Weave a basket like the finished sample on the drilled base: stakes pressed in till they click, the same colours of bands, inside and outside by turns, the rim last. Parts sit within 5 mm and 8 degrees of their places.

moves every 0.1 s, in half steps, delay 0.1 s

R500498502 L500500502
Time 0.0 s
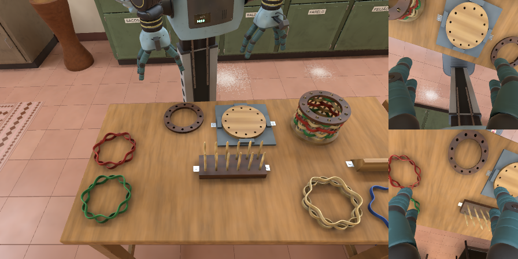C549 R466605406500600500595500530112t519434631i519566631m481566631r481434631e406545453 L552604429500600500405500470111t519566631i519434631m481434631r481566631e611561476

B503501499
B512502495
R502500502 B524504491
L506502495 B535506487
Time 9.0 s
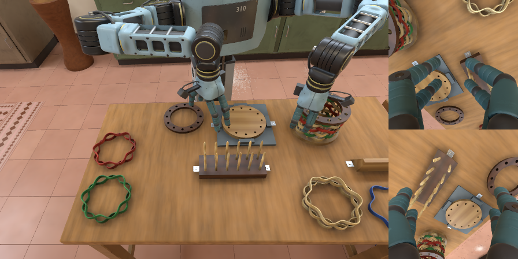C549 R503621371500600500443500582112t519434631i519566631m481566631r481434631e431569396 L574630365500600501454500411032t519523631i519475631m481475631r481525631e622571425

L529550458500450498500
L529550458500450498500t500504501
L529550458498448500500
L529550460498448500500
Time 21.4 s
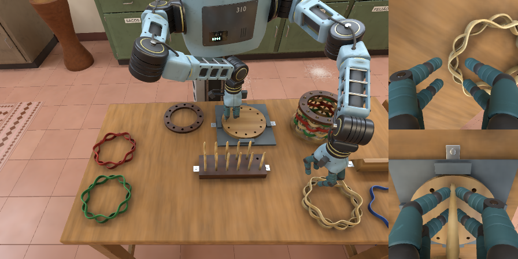C549 R527669413500600500500500600005t519489631i519511632m481507630r481493630e464583385 L590665340500600500549500413030t519524631i519477631m481477631r481523631e606591413

R498446502t500492500i500508499m500509500r500491500
R500414502t500495500i500506499m500508501r500492501
R500388500m500506501r500494501
R504374491500502500500i500501500
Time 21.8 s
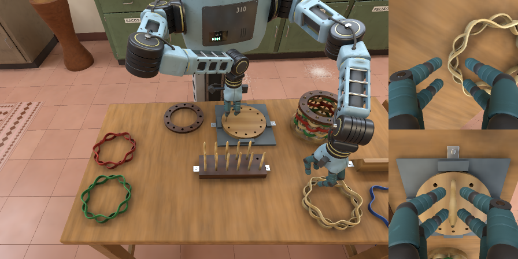C549 R528660413501600500500500600019t519482631i519517631m481515631r481485631e462579385 L590665340500600500549500413030t519524631i519477631m481477631r481523631e606591413

R510374476m500502500r500498500
R524402443500506502500
R536436410500510502500e503478504
R547468383500512500500e516494499
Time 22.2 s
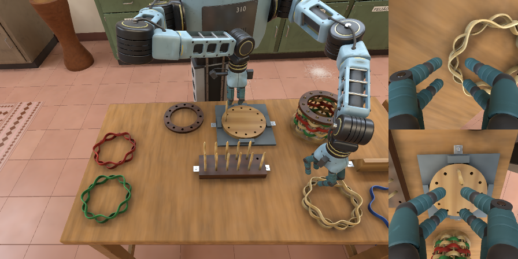C549 R530642407501600500502500600019t519482631i519518631m481517631r481483631e458571387 L590665340500600500549500413030t519524631i519477631m481477631r481523631e606591413

R551486370500514500500
R552496366500514500500
R552500366498514500500
R552502366498514498500
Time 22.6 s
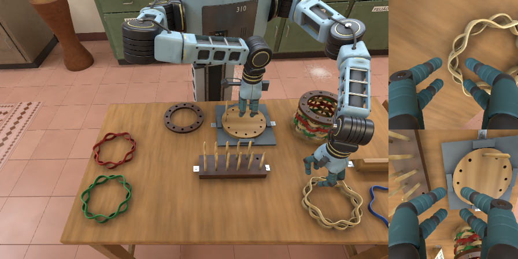C549 R539640385500600501511499599019t519482631i519518631m481517631r481483631e464572386 L590665340500600500549500413030t519524631i519477631m481477631r481523631e606591413

R554502364498514498500
R554504364498516498500
R550512368496516499500
R542544390496512499500
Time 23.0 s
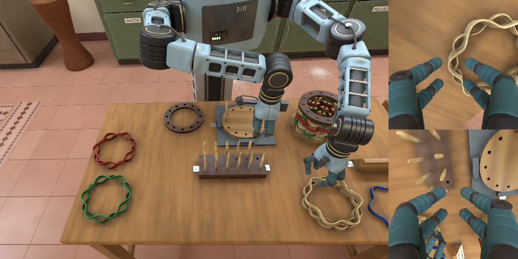C549 R547640363500600502518498598019t519482631i519518631m481517631r481483631e475576386 L590665340500600500549500413030t519524631i519477631m481477631r481523631e606591413

R531578419496508499500
R519610452
R508624476
R502618491
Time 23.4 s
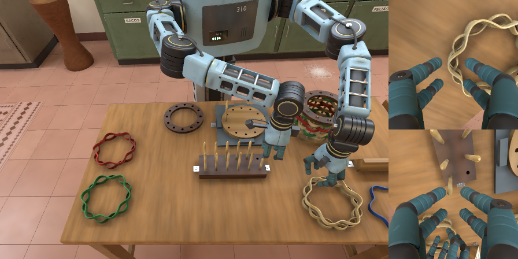C549 R552654353500600501522499598019t519482631i519518631m481517631r481483631e485585387 L590665340500600500549500413030t519524631i519477631m481477631r481523631e606591413

R498600498
R498576502
R498556502
R498534502
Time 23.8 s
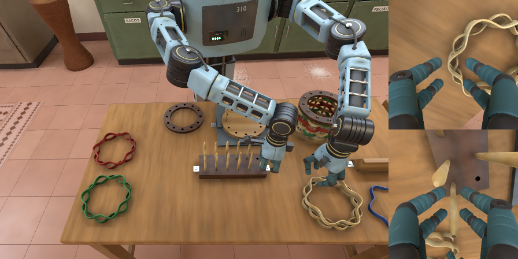C549 R552668352500600500522500598019t519482631i519518631m481517631r481483631e487592389 L590665340500600500549500413030t519524631i519477631m481477631r481523631e606591413

hold
hold
hold
hold
Rt500505500i500495500m500496500r500504500
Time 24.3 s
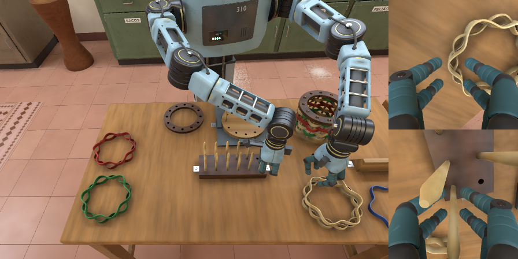C549 R552670352500600500522500598019t519482631i519518631m481517631r481483631e487594389 L590665340500600500549500413030t519524631i519477631m481477631r481523631e606591413

hold
Rt500505500i500495500m500496500r500504500
Rt500505500i500495500m500496500r500504500
Rt500505500i500495500m500496500r500504500
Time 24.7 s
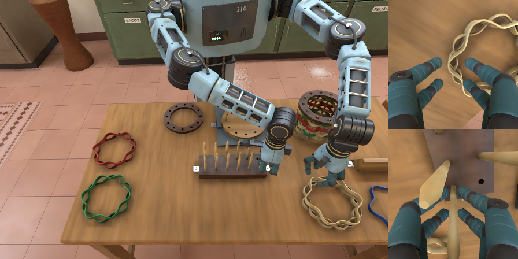C549 R552670352500600500522500598009t519487631i519513631m481514631r481486631e487594389 L590665340500600500549500413030t519524631i519477631m481477631r481523631e606591413

Rt500505500i500495500m500496500r500504500
Rt500500499i500499500m500496500r500504500
Rt500499499m500496500r500504500
Rm500496500r500504500
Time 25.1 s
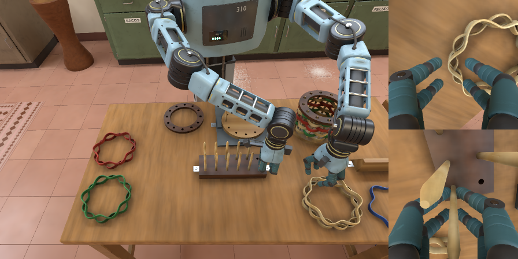C549 R552670352500600500522500598006t519489631i519511632m481509631r481491631e487594389 L590665340500600500549500413030t519524631i519477631m481477631r481523631e606591413

Rm500495500r500504500
Rt500503499i500493497m500497498r500503498
Rt500507498i500488495m500492496r500508496
Rt500509497i500485494m500489494r500511494
hold
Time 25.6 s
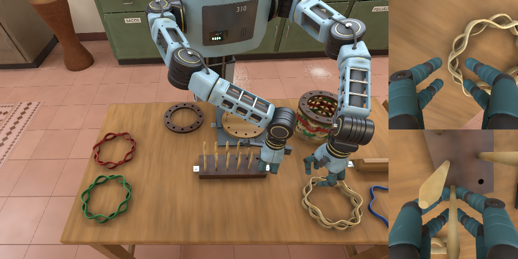C549 R552670352500600500522500598003t519490631i519510631m481506630r481494630e487594389 L590665340500600500549500413030t519524631i519477631m481477631r481523631e606591413

R498486502i500486494r500511495
R498464502
R498432502
R498402502
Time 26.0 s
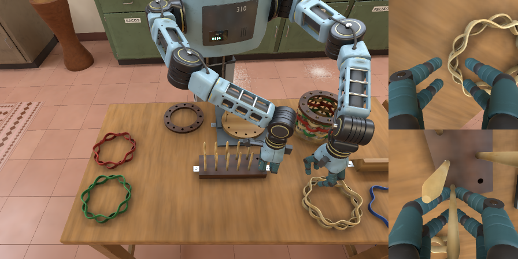C549 R552669352500600500522500598003t519490631i519509631m481506630r481494630e487593389 L590665340500600500549500413030t519524631i519477631m481477631r481523631e606591413

R496378503
R496362503
R494356513
R489358529500496500500
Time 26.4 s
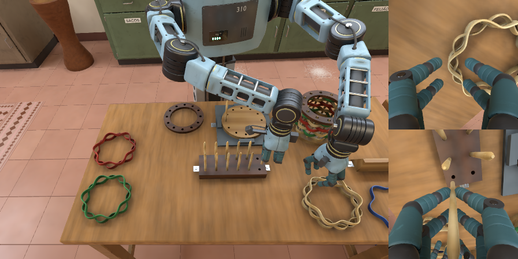C549 R552649352500600499522500598003t519490631i519509631m481506630r481494630e483581387 L590665340500600500549500413030t519524631i519477631m481477631r481523631e606591413

R481382559500486500500
R471420593500474500500
R460456622502466502500e432458497
R455480639502460502500
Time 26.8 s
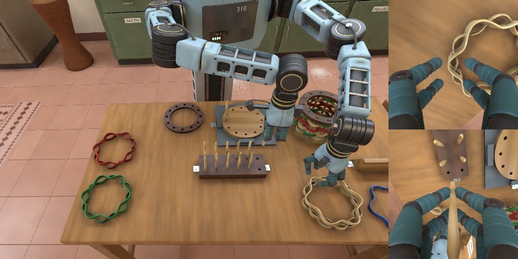C549 R550633359501600499516501599003t519490631i519509631m481506630r481494630e477574387 L590665340500600500549500413030t519524631i519477631m481477631r481523631e606591413

R452492645502460502500
R451498650502458502500
R451500650502458502500
R453500649504458501500
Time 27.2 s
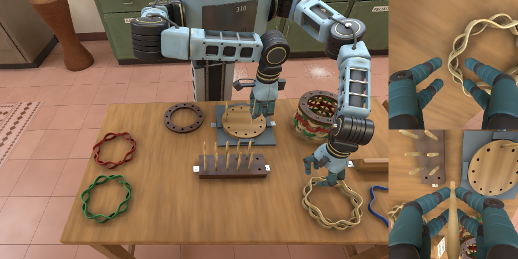C549 R543631380501600498495502600003t519490631i519509631m481506630r481494630e467569387 L590665340500600500549500413030t519524631i519477631m481477631r481523631e606591413

R453500649504458501500
R453500649502460502500
R452510645502460502500
R455526639502460502500
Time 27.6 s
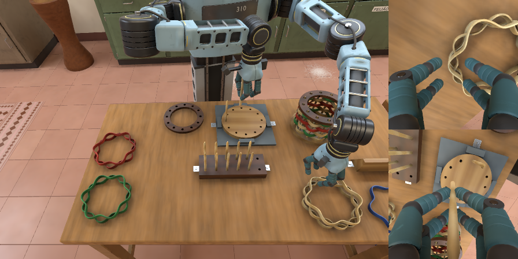C549 R535630406501600499471502596003t519490631i519509631m481506630r481494630e461566387 L590665340500600500549500413030t519524631i519477631m481477631r481523631e606591413

R463558615502466502500
R474594580e531530492
R486622545
R492632524
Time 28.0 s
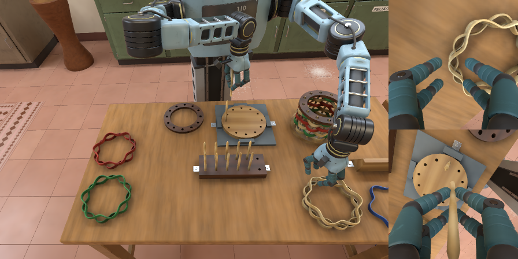C549 R530638422501600499456502590003t519490631i519509631m481506630r481494630e464568387 L590665340500600500549500413030t519524631i519477631m481477631r481523631e606591413

R496620511
R497596507
R497566505
hold
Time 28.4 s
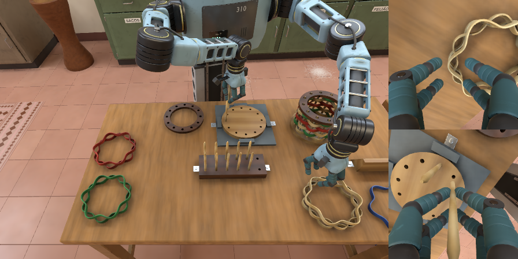C549 R530657424500600500455500589003t519490631i519509631m481506630r481494630e469576385 L590665340500600500549500413030t519524631i519477631m481477631r481523631e606591413

R498516502
R498506502
hold
hold
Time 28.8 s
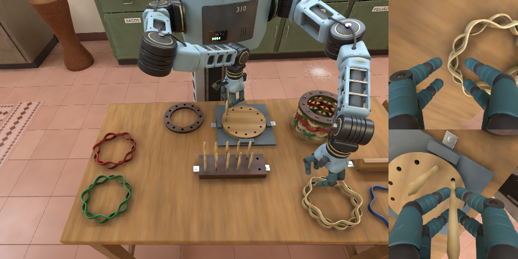C549 R530662424501600500455500589003t519490631i519509631m481506630r481494630e470579385 L590665340500600500549500413030t519524631i519477631m481477631r481523631e606591413

hold
R498510502
R498520500
R498524500
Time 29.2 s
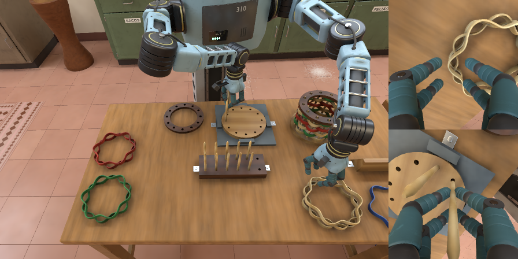C549 R530663424501600500455500589003t519490631i519509631m481506630r481494630e470579385 L590665340500600500549500413030t519524631i519477631m481477631r481523631e606591413

R498522502
R498522502t500509496i500487494
R498524502
R498524502
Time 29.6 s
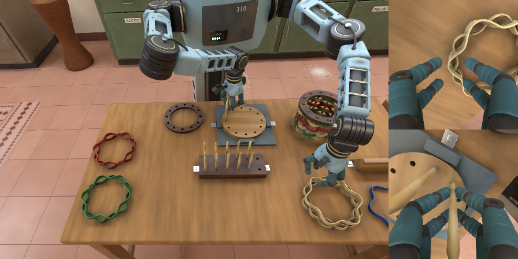C549 R529666424501600500455500589003t519490631i519509631m481506630r481494630e471581385 L590665340500600500549500413030t519524631i519477631m481477631r481523631e606591413

R498524502
R498520500
hold
hold
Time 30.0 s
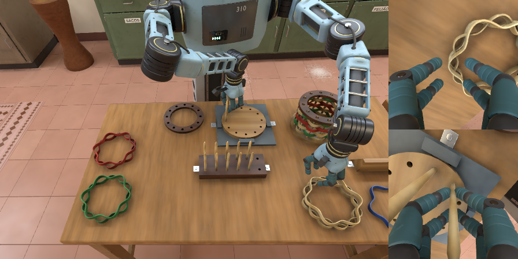C549 R530669424500600500455501589002t519490630i519509631m481506630r481494630e472583385 L590665340500600500549500413030t519524631i519477631m481477631r481523631e606591413

hold
R498504502t500504499i500493498m500495498r500505498
R498502502t500499500i500499500m500499500r500499500
R498498502t500498500i500502500m500502500r500498500
R498490500t500496500i500504500m500504500r500496500
R498470500t500493500i500508499m500509500r500492500
R498444502t500493500m500509500r500492500
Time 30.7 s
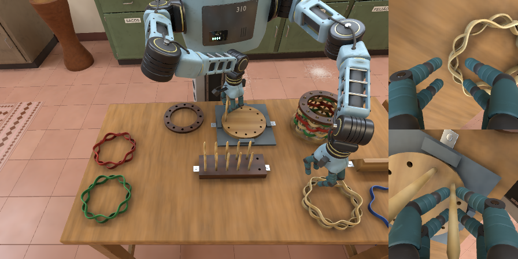C549 R529669424500600500455500589007t519488631i519511632m481508630r481492630e472583385 L590665340500600500549500413030t519524631i519477631m481477631r481523631e606591413

R498410502t500497500r500493500e476448502
R500384500i500502500m500504500e473436507
R502372487500498502500e465432509
R506374466
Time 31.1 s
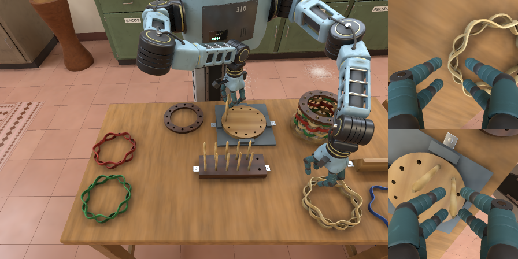C549 R529657424501600500455501589019t519482631i519518631m481516631r481484631e469576385 L590665340500600500549500413030t519524631i519477631m481477631r481523631e606591413

R513404430500494502500
R523442394502492500500
R526474371502490500500
R530490356500490500500
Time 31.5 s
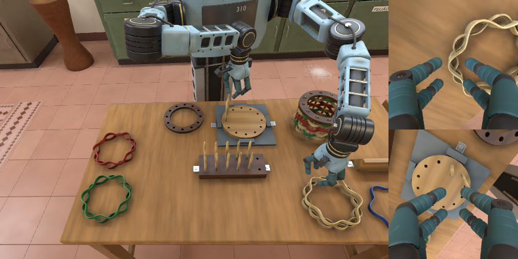C549 R532640413500600500452500588019t519483631i519518631m481517631r481483631e461570386 L590665340500600500549500413030t519524631i519477631m481477631r481523631e606591413

R529498354498490500500
R529500352498490500500
R529502352498490500500
R530508356498490498500
